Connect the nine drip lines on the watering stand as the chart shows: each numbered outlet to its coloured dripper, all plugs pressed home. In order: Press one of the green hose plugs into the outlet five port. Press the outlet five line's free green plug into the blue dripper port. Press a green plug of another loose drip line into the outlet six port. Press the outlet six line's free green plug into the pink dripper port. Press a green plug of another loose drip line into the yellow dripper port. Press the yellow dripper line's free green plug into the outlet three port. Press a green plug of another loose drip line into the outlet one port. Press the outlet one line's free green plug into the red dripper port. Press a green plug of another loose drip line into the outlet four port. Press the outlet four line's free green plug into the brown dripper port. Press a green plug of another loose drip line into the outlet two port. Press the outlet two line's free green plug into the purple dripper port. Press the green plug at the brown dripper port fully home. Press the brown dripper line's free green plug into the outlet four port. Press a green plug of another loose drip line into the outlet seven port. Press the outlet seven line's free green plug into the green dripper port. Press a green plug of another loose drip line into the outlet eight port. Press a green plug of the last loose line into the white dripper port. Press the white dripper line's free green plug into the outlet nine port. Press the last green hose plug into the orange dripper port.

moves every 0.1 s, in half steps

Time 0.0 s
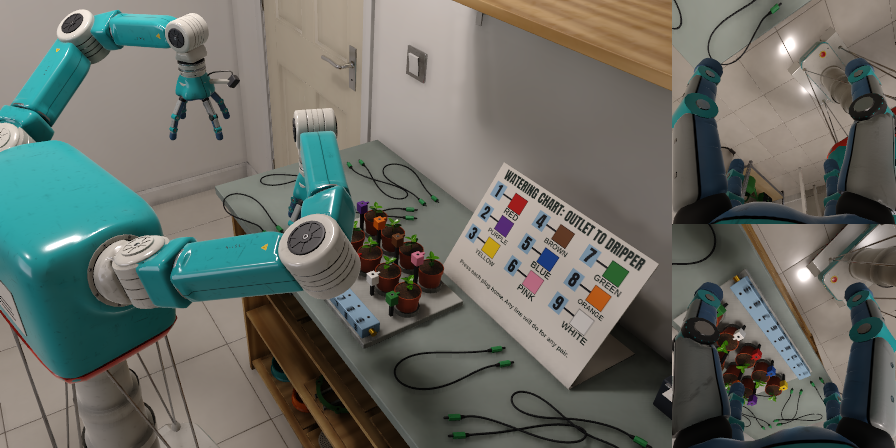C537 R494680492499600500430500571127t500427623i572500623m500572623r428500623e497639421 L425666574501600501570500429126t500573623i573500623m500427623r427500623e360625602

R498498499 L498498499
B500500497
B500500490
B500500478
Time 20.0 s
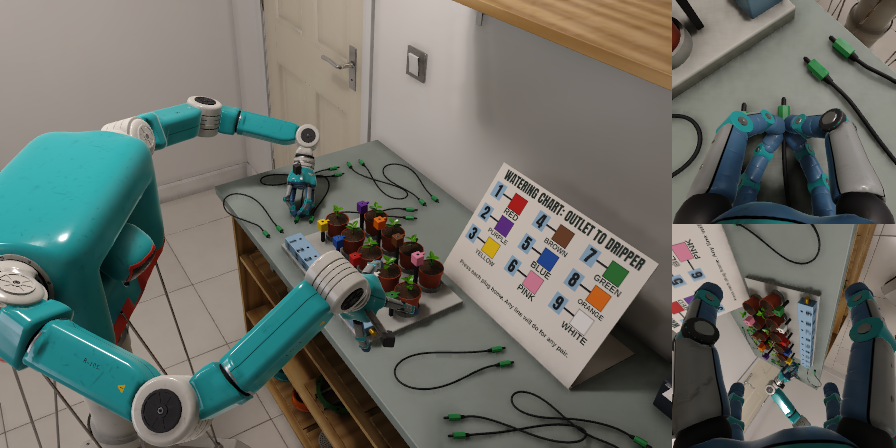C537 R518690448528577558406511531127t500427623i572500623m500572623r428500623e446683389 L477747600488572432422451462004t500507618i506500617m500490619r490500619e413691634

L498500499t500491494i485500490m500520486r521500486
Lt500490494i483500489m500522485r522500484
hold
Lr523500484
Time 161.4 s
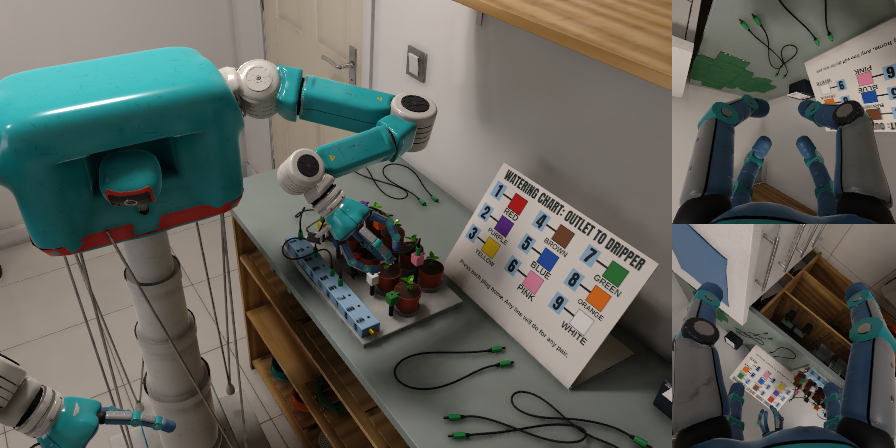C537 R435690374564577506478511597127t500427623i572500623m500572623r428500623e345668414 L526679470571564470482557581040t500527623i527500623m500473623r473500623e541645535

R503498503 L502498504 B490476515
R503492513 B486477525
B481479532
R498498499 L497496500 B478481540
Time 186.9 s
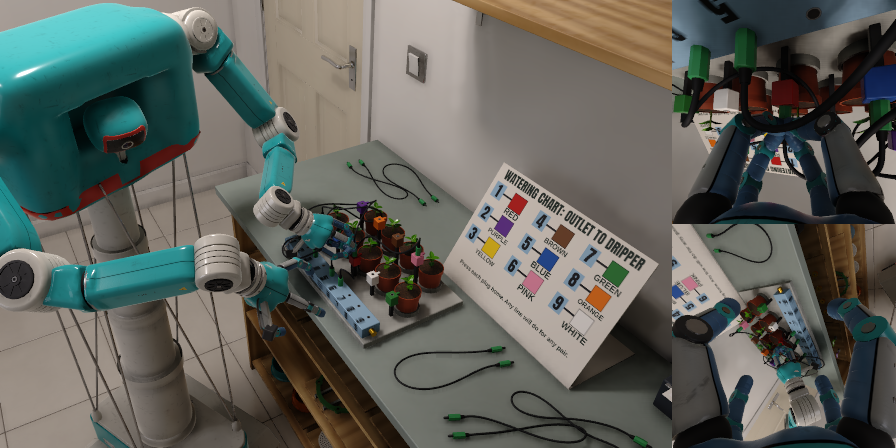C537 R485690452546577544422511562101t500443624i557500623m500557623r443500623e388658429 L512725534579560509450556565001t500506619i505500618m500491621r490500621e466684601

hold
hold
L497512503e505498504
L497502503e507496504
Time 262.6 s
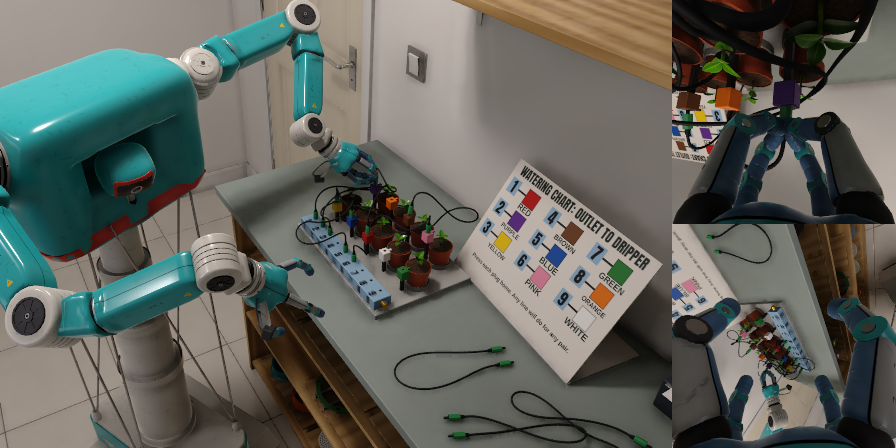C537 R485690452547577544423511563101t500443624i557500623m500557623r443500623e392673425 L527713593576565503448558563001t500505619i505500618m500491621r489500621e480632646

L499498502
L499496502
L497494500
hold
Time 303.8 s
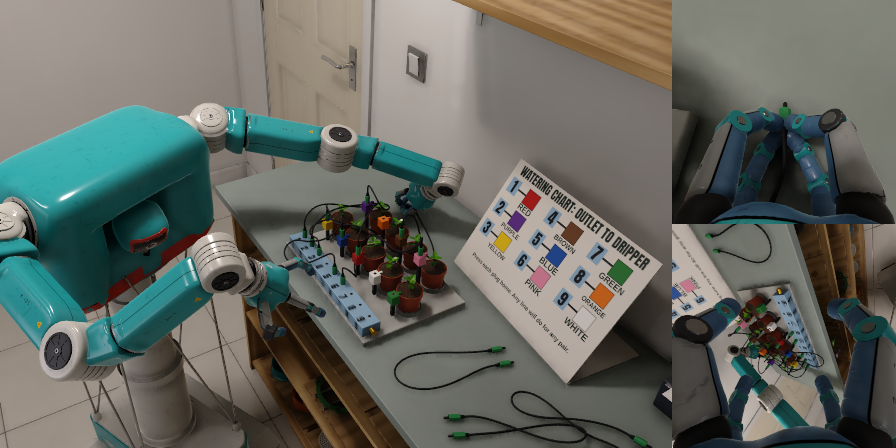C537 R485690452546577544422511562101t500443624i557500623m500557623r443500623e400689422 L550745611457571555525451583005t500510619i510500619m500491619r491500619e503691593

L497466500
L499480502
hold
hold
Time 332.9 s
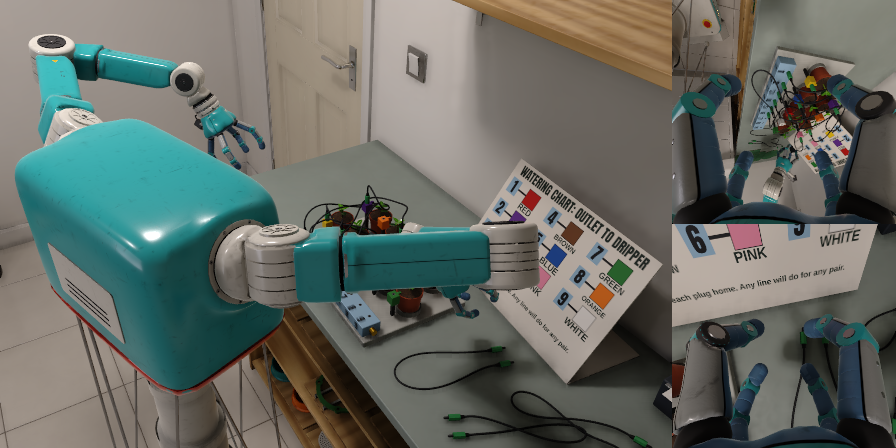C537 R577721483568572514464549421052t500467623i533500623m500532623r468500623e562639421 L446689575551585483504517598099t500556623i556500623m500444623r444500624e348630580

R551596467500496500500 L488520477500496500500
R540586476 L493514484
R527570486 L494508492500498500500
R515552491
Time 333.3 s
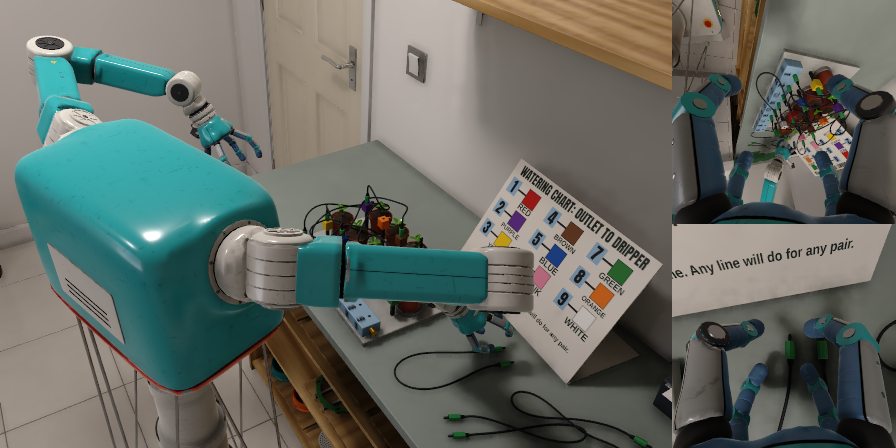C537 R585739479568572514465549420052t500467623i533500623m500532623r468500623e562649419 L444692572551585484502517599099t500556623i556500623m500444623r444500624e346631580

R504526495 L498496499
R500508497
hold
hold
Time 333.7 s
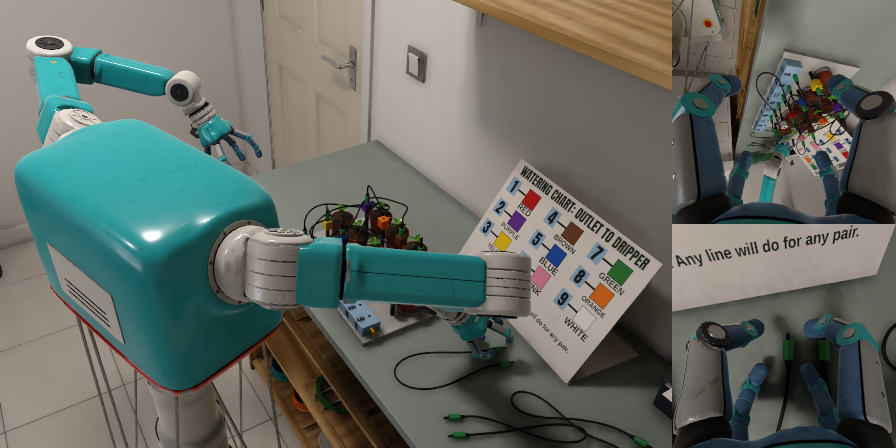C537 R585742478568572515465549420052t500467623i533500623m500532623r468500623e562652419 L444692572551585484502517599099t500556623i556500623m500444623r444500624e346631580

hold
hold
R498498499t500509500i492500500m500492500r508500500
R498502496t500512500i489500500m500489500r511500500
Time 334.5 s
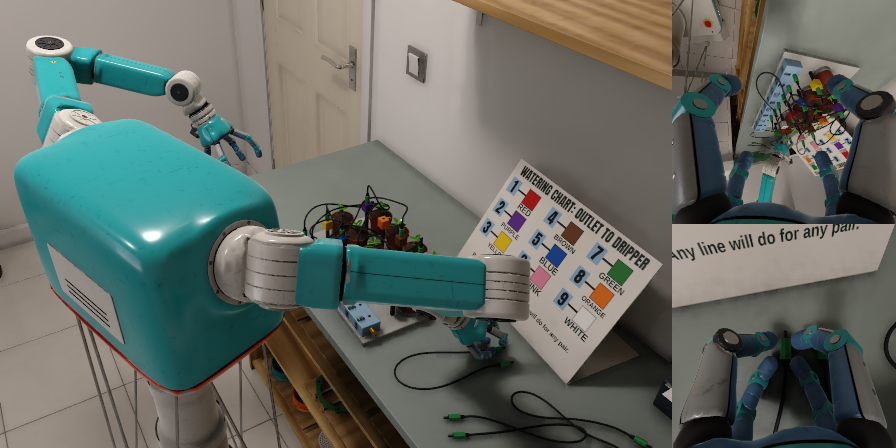C537 R585744477568572515466550420014t500486619i513500618m500513618r487500618e561653419 L444692572551585484502517599099t500556623i556500623m500444623r444500624e346631580

R498510499t500512495i484500492m500484492r516500492
R498510499t500493504i508500505m500508505r492500505
R498508499t500504499i493500498m500493498r507500498
R498508499t500492504i510500506m500510506r490500506
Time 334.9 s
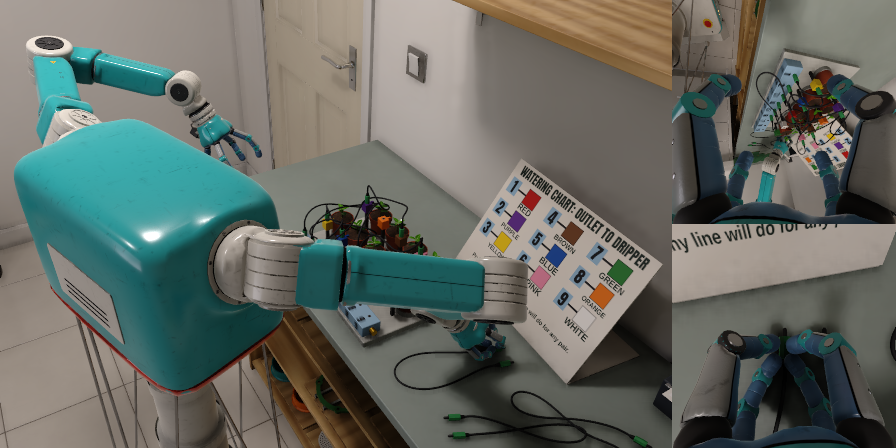C537 R585746478568571515466550420009t500487620i511500619m500509618r489500619e561655420 L444692572551584484502517599099t500556623i556500623m500444623r444500624e346631580

R498498499m500511506r492500504
Rm500515507r489500505
Rm500515506r495500502
Rm500504501r499500500
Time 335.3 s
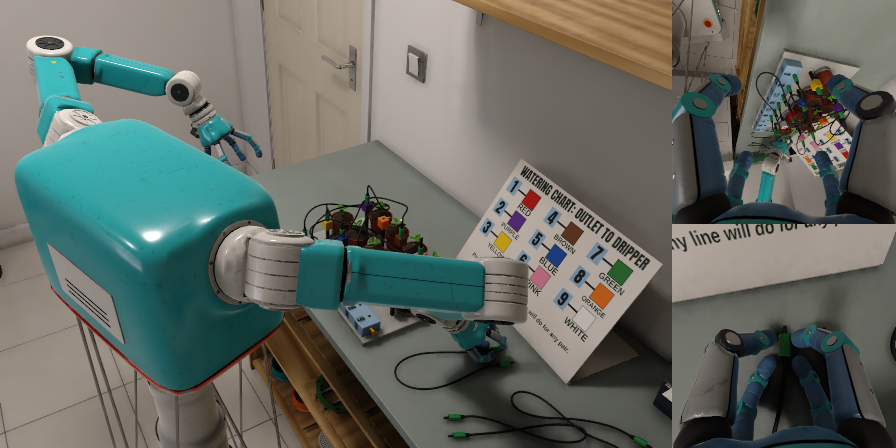C537 R585746477568572515466549420027t500481623i519500623m500521624r480500624e561655420 L444692572551585484502517599099t500556623i556500623m500444623r444500624e346631580

Rm500500499
Rm500499499
Rm500498500
R502500501m500499500
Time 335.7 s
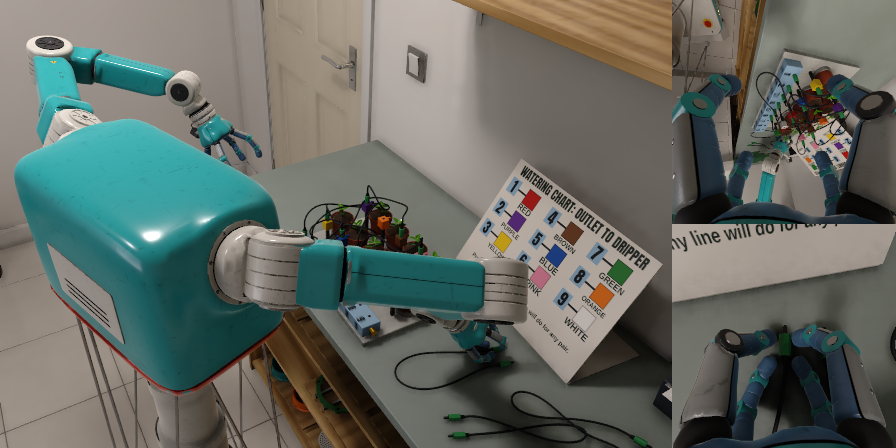C537 R585746477568572515466549420026t500481623i519500623m500520623r481500623e561655420 L444692572551585484502517599099t500556623i556500623m500444623r444500624e346631580

R504504501499500502500t500503500i497500500m500496500r503500500
R503504500t500506497i491500496m500492496r509500496
R500504500t500512495i482500491m500484492r517500492
R498504499t500517490i475500484m500477485r524500485
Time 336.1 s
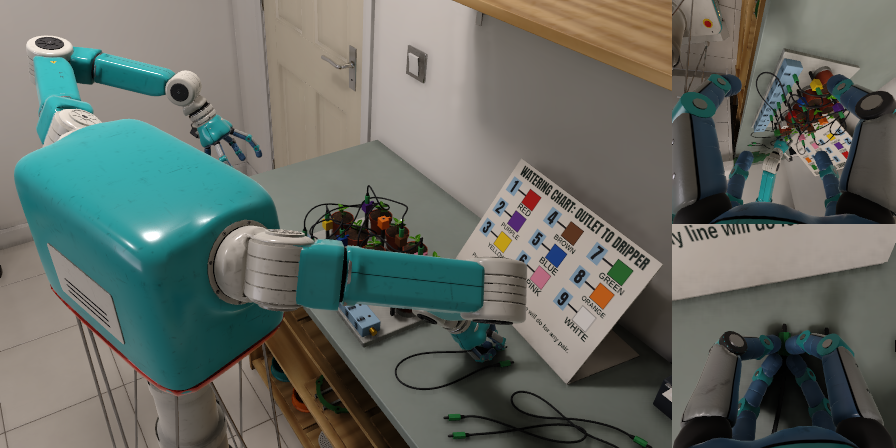C537 R586748478567572515465549420008t500489620i507500618m500511619r490500620e561656421 L444692572551585484502517599099t500556623i556500623m500444623r444500624e346631580

R498502499t500513493i481500489m500481489r519500489
Rr518500489
R500502497t500508496m500482489r519500488
R501502498t500509495i485500490m500480487r521500486
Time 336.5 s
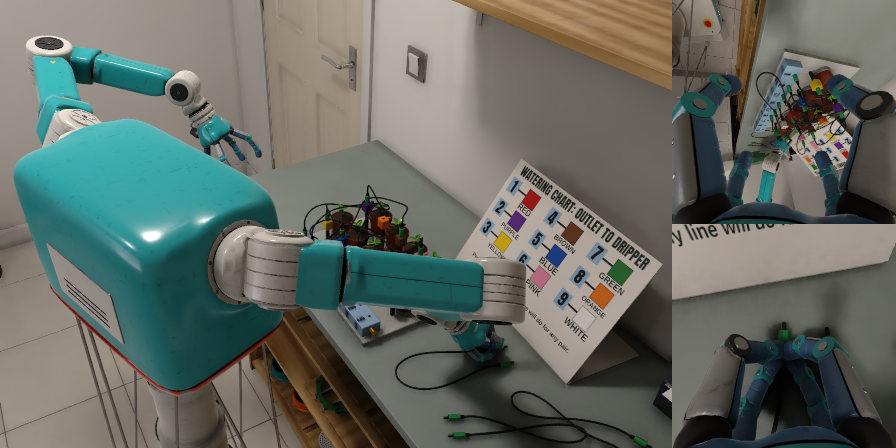C537 R586748478568572515465549420004t500493618i505500617m500510620r490500620e561656421 L444692572551584484502517599099t500556623i556500623m500444623r444500624e346631580

Rt500510494i484500489m500479486r522500485
R501500498t500511493i482500488m500478485r523500484
R501496498t500512492i481500487m500477483r524500482
R501486498
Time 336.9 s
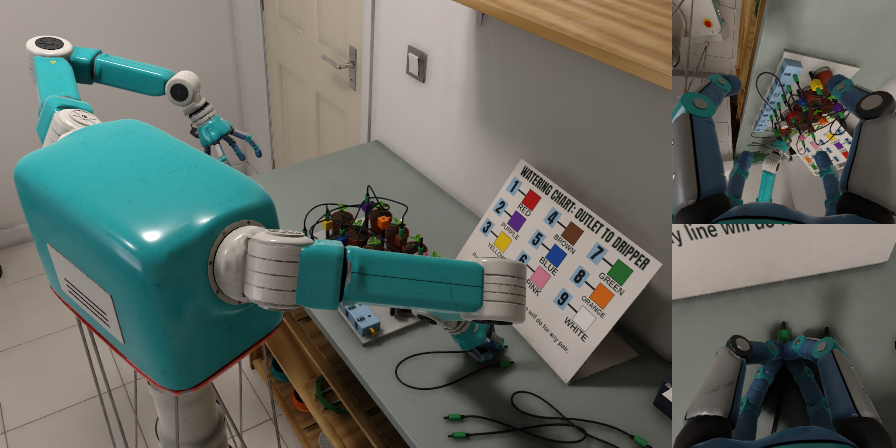C537 R586747478567572515465549420003t500494618i505500618m500510620r490500621e561656420 L444692572551585484502517599099t500556623i556500623m500444623r444500624e346631580

R500474500m500476483r525500482
R498464499
R498464499i481500486
R498478499t500512492i481500486m500476482
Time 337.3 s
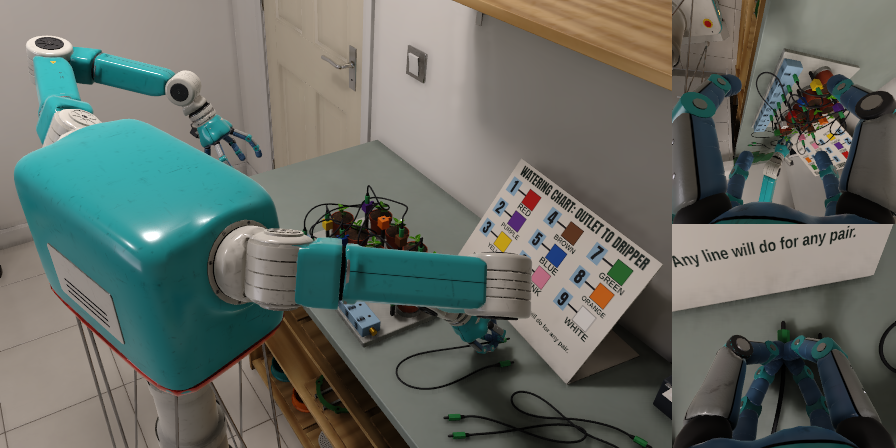C537 R586741478568572515465549420002t500494619i504500618m500509621r490500621e562652419 L444692572551585484502517599099t500556623i556500623m500444623r444500624e346631580

Rr525500481
hold
hold
hold
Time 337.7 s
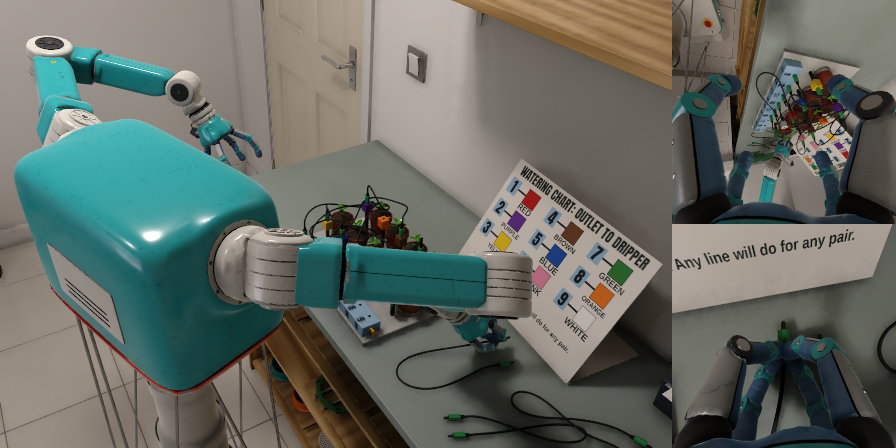C537 R586741478568572515465549420002t500494619i504500618m500509621r490500621e562651418 L444692572551585484502517599099t500556623i556500623m500444623r444500624e346631580

hold
hold
hold
hold
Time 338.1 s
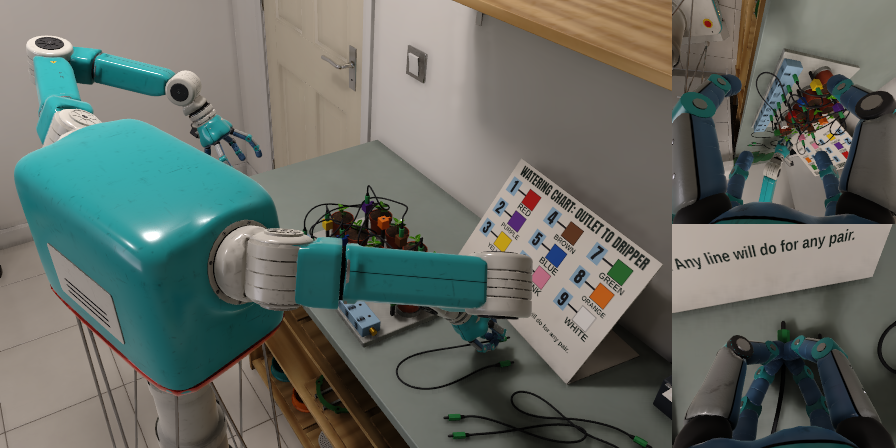C537 R586741478568572515465549420002t500494619i504500618m500509621r490500621e562651419 L444692572551585484502517599099t500556623i556500623m500444623r444500624e346631580

hold
hold
hold
hold
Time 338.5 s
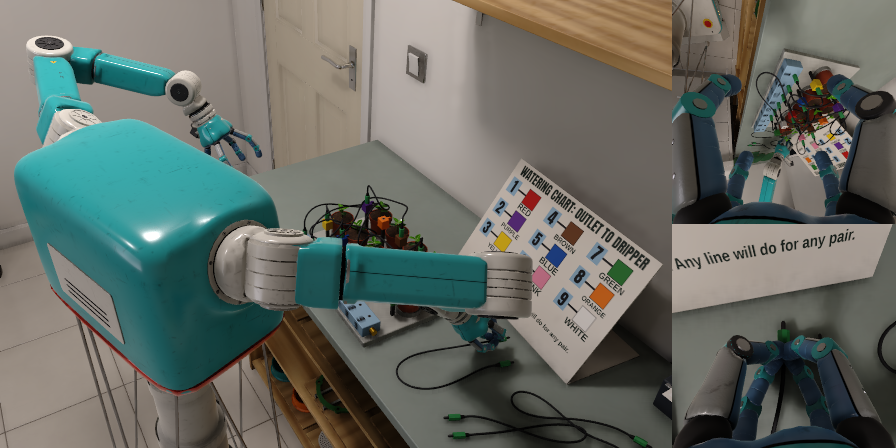C537 R586741478568572515465549420002t500494619i504500618m500509621r490500621e562651419 L444692572551585484502517599099t500556623i556500623m500444623r444500624e346631580

hold
hold
hold
hold
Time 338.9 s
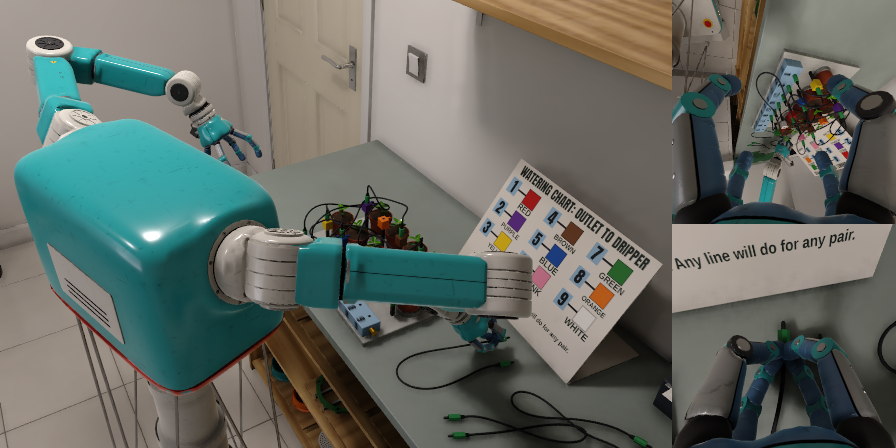C537 R586741478568572515465549420002t500494619i504500618m500509621r490500621e562651419 L444692572551585484502517599099t500556623i556500623m500444623r444500624e346631580

hold
hold
hold
hold
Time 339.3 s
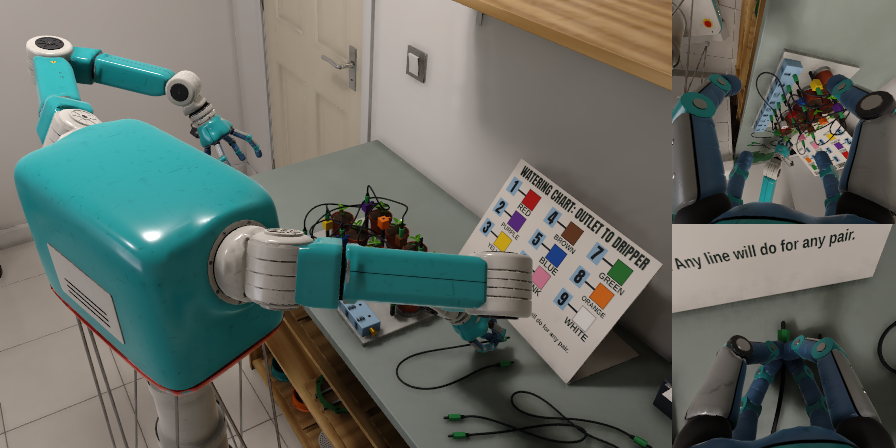C537 R586741478568572515465549420002t500494619i504500618m500509621r490500621e562651419 L444692572551585484502517599099t500556623i556500623m500444623r444500624e346631580

hold
hold
hold
hold
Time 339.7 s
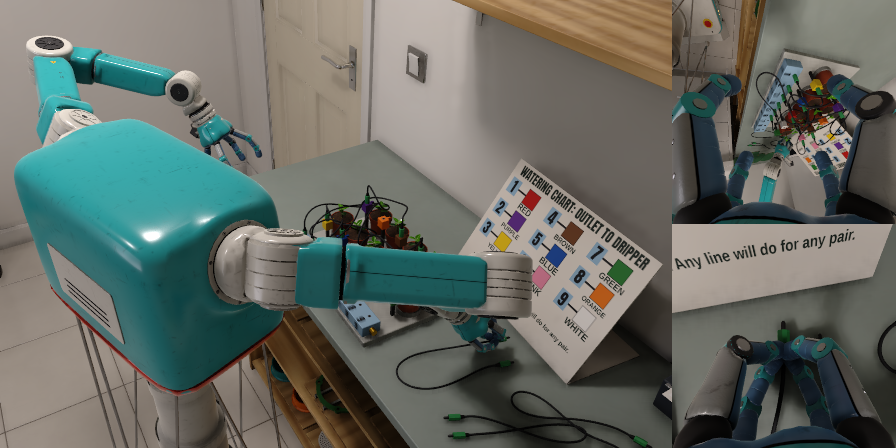C537 R586741478568572515465549420002t500494619i504500618m500509621r490500621e562651419 L444692572551585484502517599099t500556623i556500623m500444623r444500624e346631580

hold
hold
hold
hold
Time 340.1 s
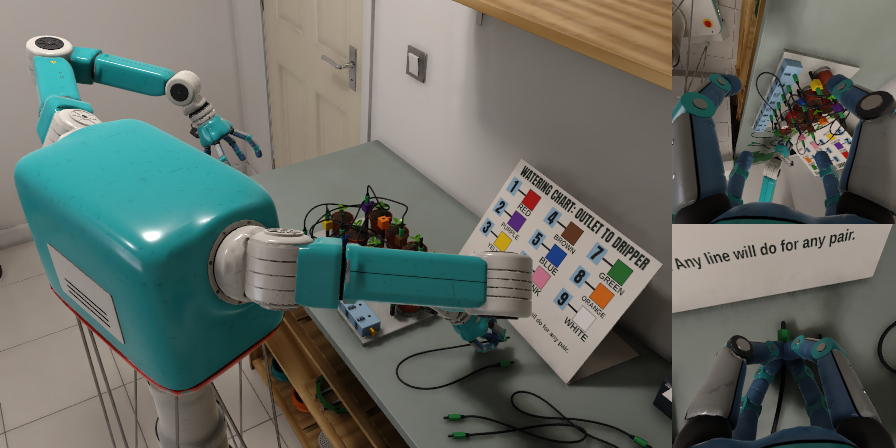C537 R586741478568572515465549420002t500494619i504500618m500509621r490500621e562651419 L444692572551585484502517599099t500556623i556500623m500444623r444500624e346631580

hold
hold
hold
hold
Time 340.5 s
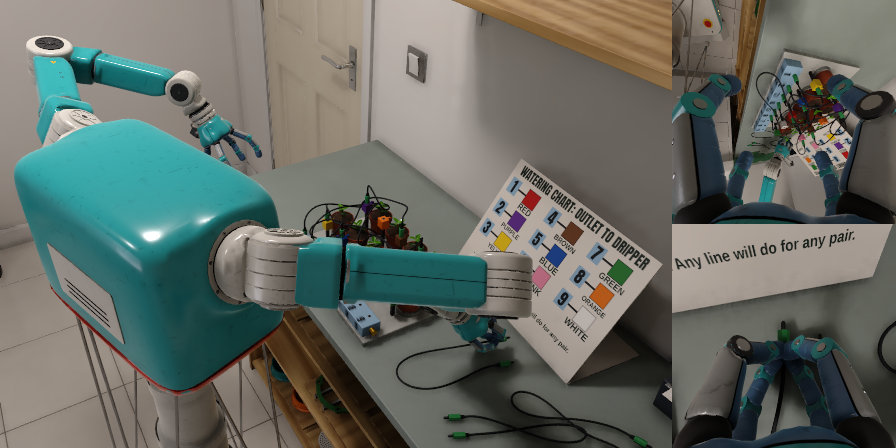C537 R586741478568572515465549420002t500494619i504500618m500509621r490500621e562651419 L444692572551585484502517599099t500556623i556500623m500444623r444500624e346631580

hold
hold
hold
hold
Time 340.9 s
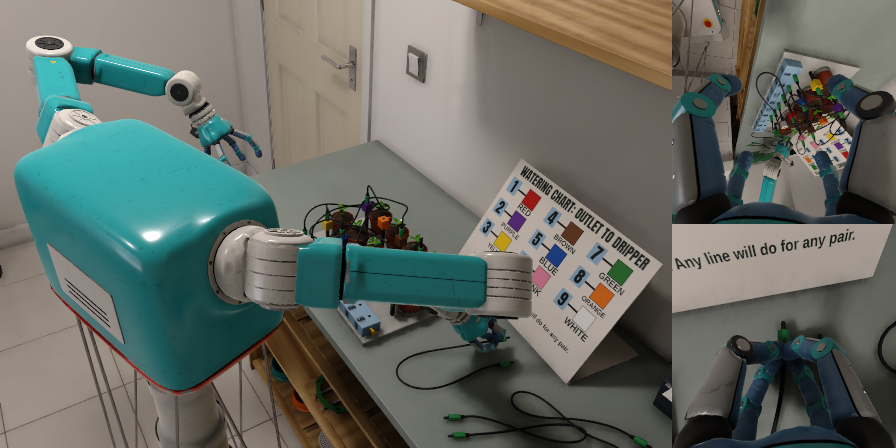C537 R586741478568572515465549420002t500494619i504500618m500509621r490500621e562651419 L444692572551585484502517599099t500556623i556500623m500444623r444500624e346631580

hold
hold
hold
hold
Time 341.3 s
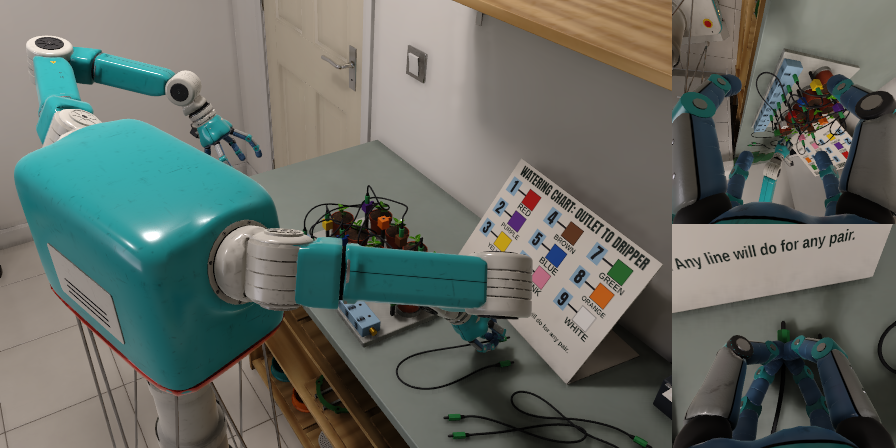C537 R586741478568572515465549420002t500494619i504500618m500509621r490500621e562651419 L444692572551585484502517599099t500556623i556500623m500444623r444500624e346631580

hold
hold
hold
hold
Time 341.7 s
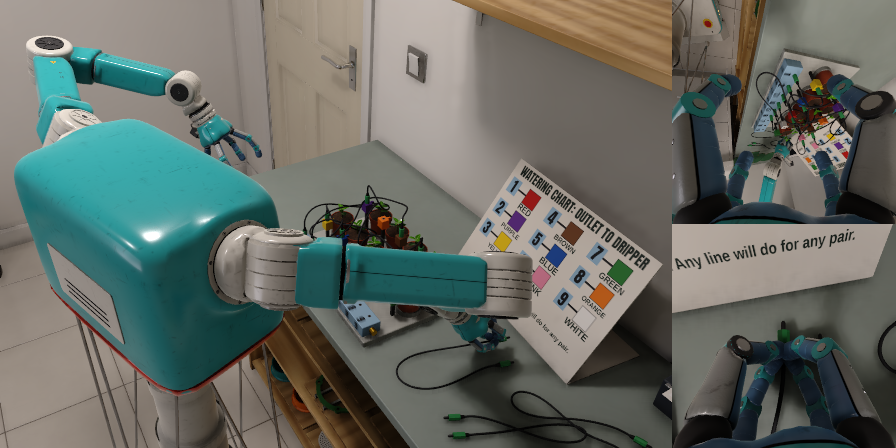C537 R586741478568572515465549420002t500494619i504500618m500509621r490500621e562651419 L444692572551585484502517599099t500556623i556500623m500444623r444500624e346631580

hold
hold
hold
hold
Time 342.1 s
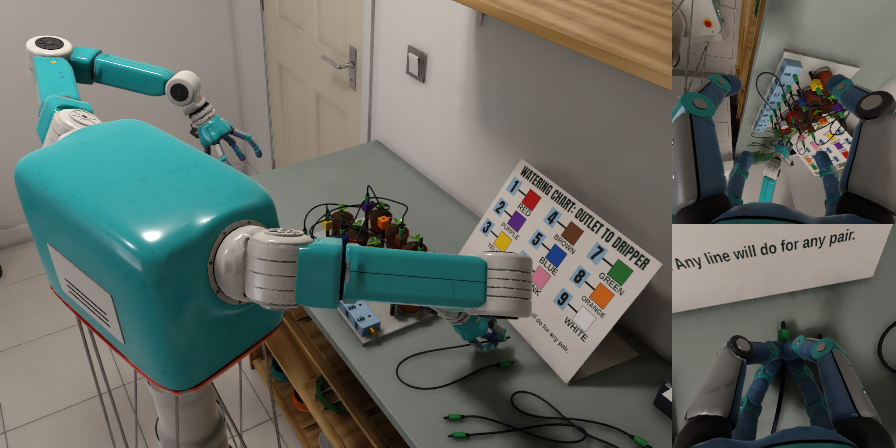C537 R586741478568572515465549420002t500494619i504500618m500509621r490500621e562651419 L444692572551585484502517599099t500556623i556500623m500444623r444500624e346631580

hold
hold
hold
R500492500 L498492499
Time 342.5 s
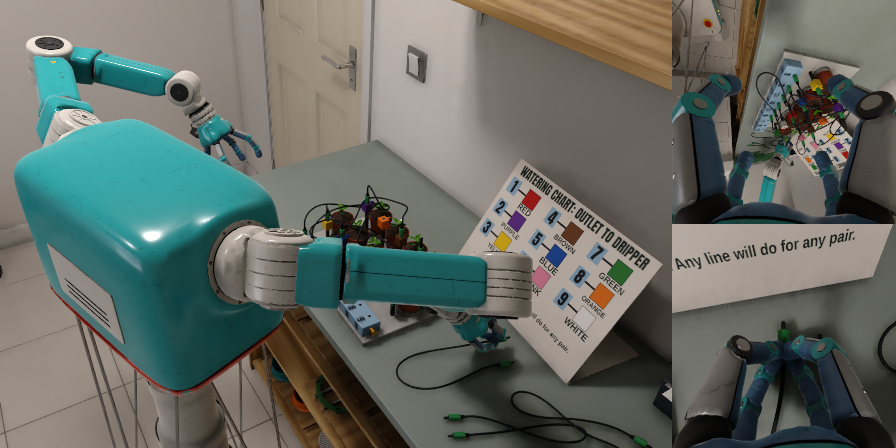C537 R586741478567572515465549420002t500494619i504500618m500509621r490500621e562651419 L444692572551585484502517599099t500556623i556500623m500444623r444500624e346631580

R500478500e499494492 L498480499e494506501
R500462500e497484485 L498462499e492506501
R500450497e496474483 L498452499e494496501
R500446497e497468485 L498446499e497488500
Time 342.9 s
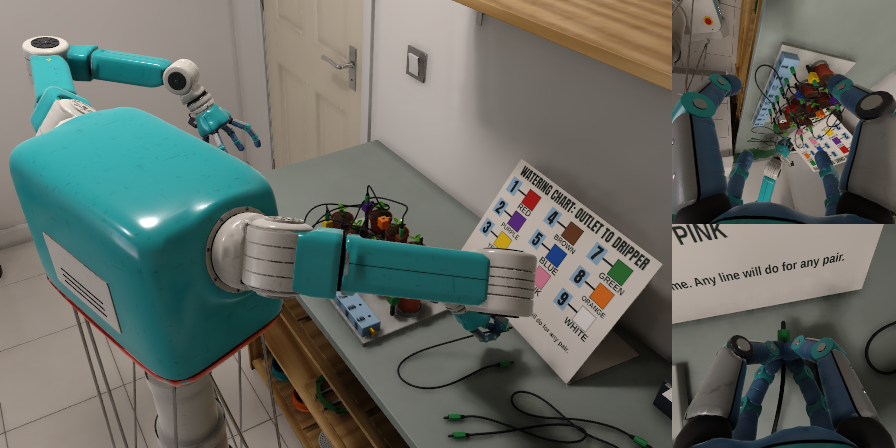C537 R586733478567572514465549420002t500494619i504500618m500509621r490500621e561647416 L444683572551585484502517599099t500556623i556500623m500444623r444500624e345631580

R498450499e497470487 L500450500e497490500
R498460499e496476489 L500460500e497496500
R500474497e495488493 L498474499e498502499
Re497500495 Le500510497
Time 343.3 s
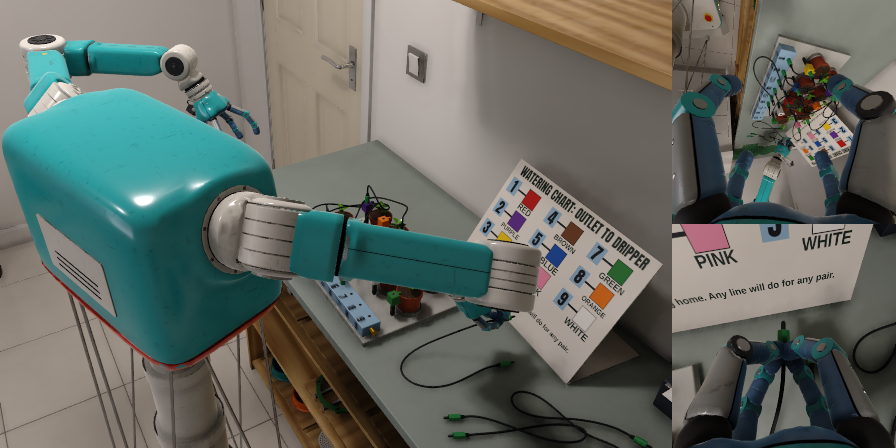C537 R586726478567572514465549420002t500494619i504500618m500509621r490500621e561642413 L444677572551585484502517599099t500556623i556500623m500444623r444500624e345629580

hold
hold
hold
hold
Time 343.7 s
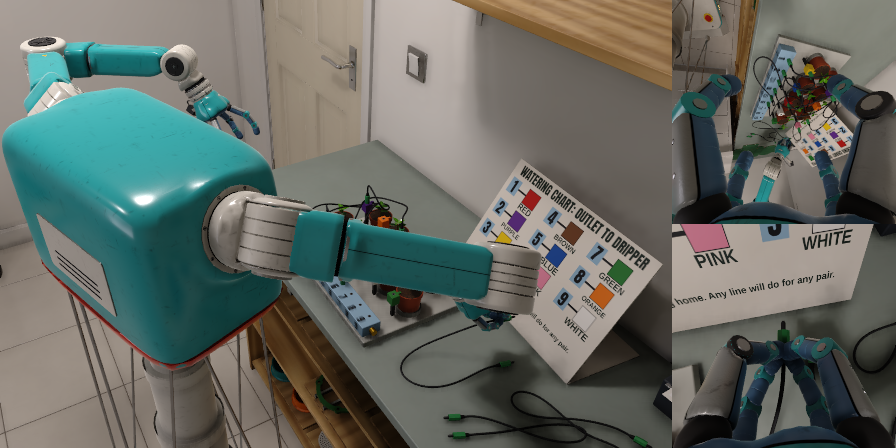C537 R586726478567572515465549420002t500494619i504500618m500509621r490500621e561643413 L444677572551585484502517599099t500556623i556500623m500444623r444500624e345630579

R486474501501500498500 L500514497
R471450504504504498500 L501534498
R450440508525520505500 L498550499
R429442511546538510500 L497554500
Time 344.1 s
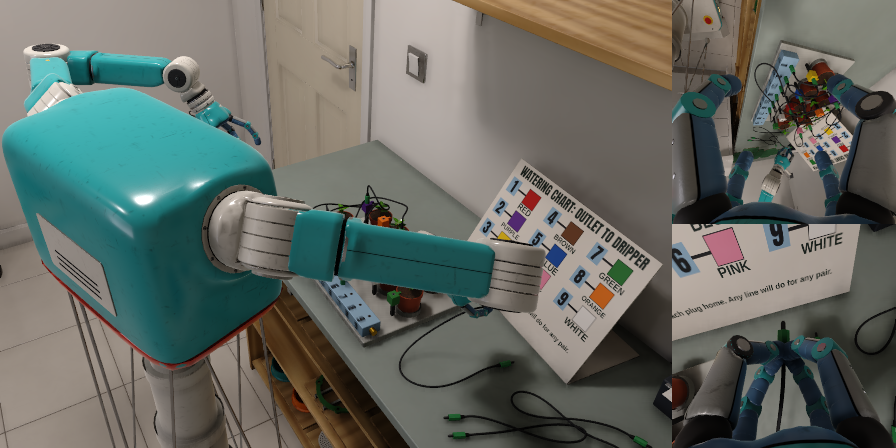C537 R578717479568572517457557430002t500494619i504500618m500509621r490500621e561640411 L444685572551585484502517598099t500556623i556500623m500444623r444500624e345634579

R416446511559548513500 L498548499
R412452513563552515500 L498534499
R413460514561552517500 L498518499
R418466515563550518500
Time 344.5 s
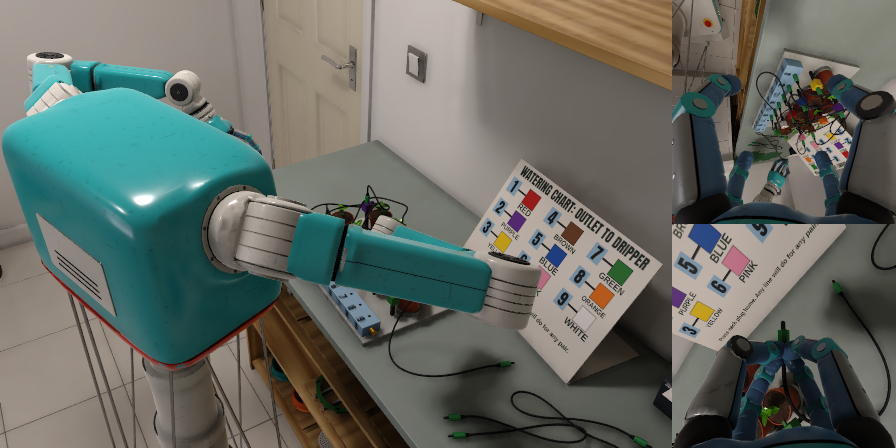C537 R559707482567570524432571482002t500494619i504500618m500509621r490500621e560645410 L444692572551585484502517599099t500556623i556500623m500444623r444500624e345638579

R423470517564550519500
R429472517563550521500
R434478520562548523500
R437482523561548524500
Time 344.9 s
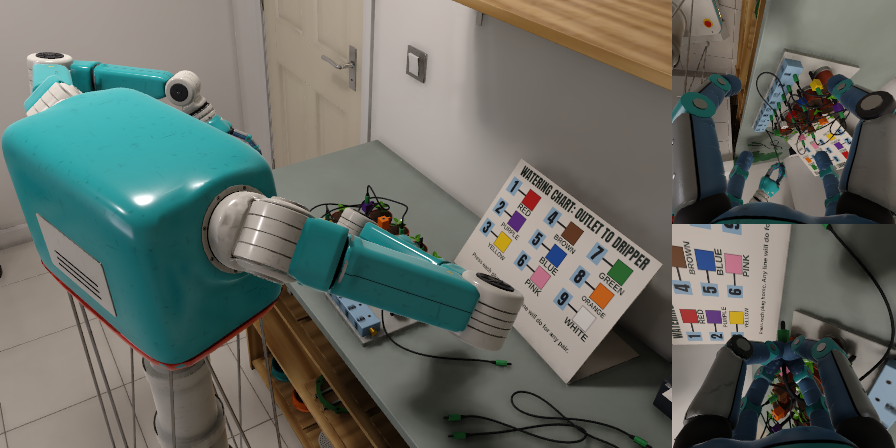C537 R544702487566568532426554539002t500494619i504500618m500509621r490500621e556658413 L444692572551585484502517599099t500556623i556500623m500444623r444500624e345638579

R437486529561548527500
R436488533562548528500
R437494539562546528500
R433502543561546530500
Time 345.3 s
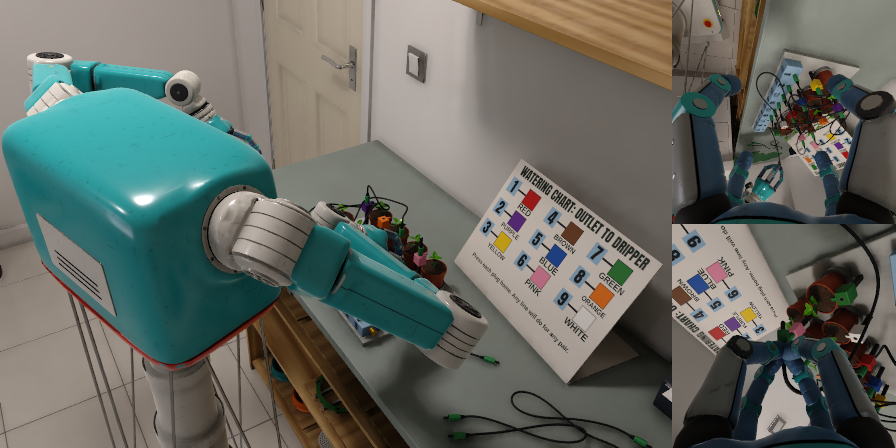C537 R531701495565566539440512579002t500494619i504500618m500509621r490500621e546675420 L444692572551585484502517599099t500556623i556500623m500444623r444500624e345638579

R429514548561546533500
R428528549561546533500
R431548546560544534500e412570515
R435568545557540534500e413562498
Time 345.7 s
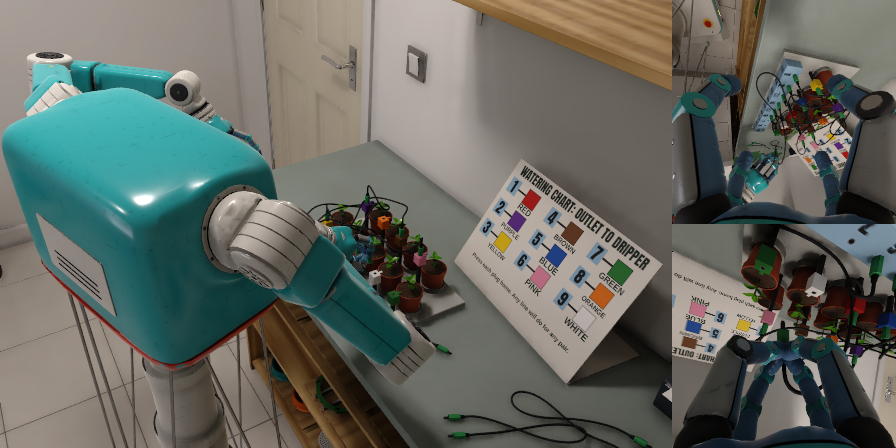C537 R516709505563563546473462589002t500494619i504500618m500509621r490500621e528692426 L444692572551585484502517599099t500556623i556500623m500444623r444500624e345638579

R452580533545530527500i481500486e429546485
R469584521529520519500
R485570509514508509500 L501498498
R493554502505502504500
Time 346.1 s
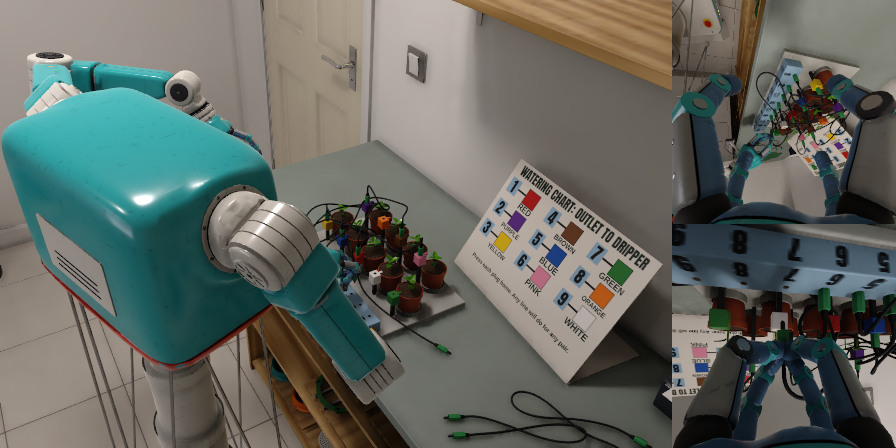C537 R510725509562561549490444582002t500494619i504500618m500509621r490500621e516699423 L444692572551585484502517599099t500556623i556500623m500444623r444500624e345638579

R497528500
hold
hold
hold
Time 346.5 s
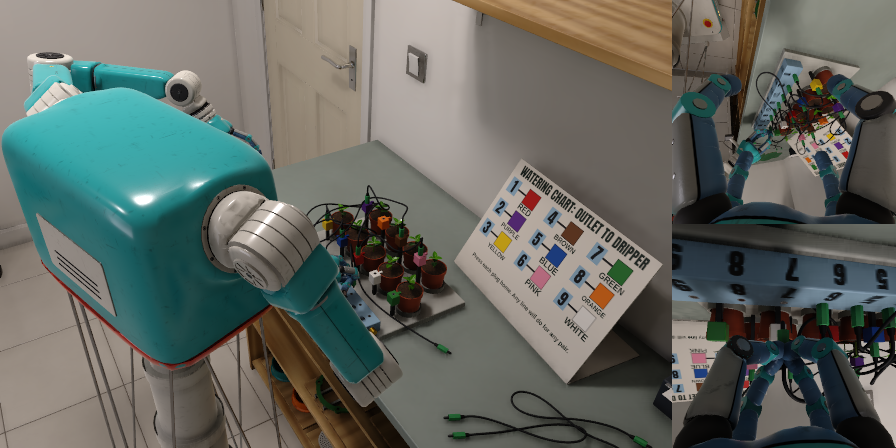C537 R509728510562561549490444582002t500494619i504500618m500509621r490500621e515700422 L444692572551585484502517599099t500556623i556500623m500444623r444500624e345638579

hold
hold
R501498498
R503498500
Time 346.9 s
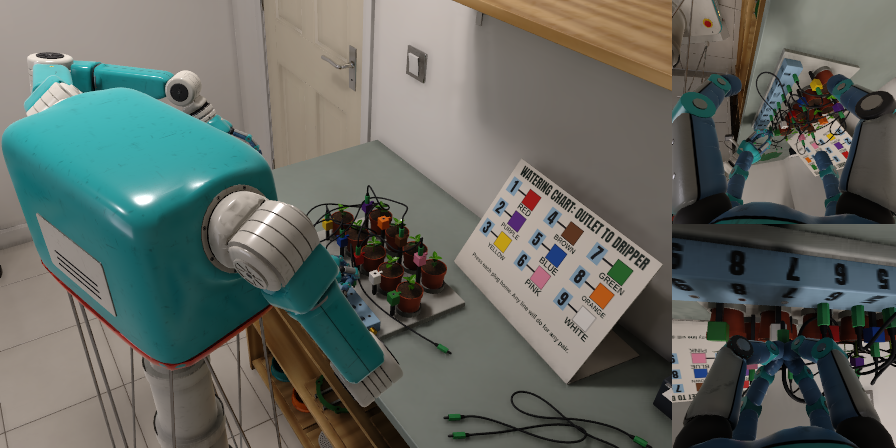C537 R510728510562561549490444582002t500494619i504500618m500509621r490500621e516700422 L444692572551585484502517599099t500556623i556500623m500444623r444500624e345638579

hold
hold
hold
hold
